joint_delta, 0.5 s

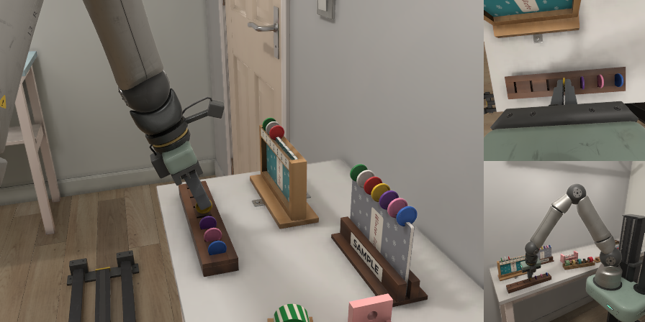R joints 48 27 19 122 -51 33 102, 402 -297 58, 0 -34 -94, -100 0 0, 3. Torso joints 472. Base. Camera -355 -192 473, 89 -21 -41, -24 -97 -4

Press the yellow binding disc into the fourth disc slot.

R585465565388621611316497
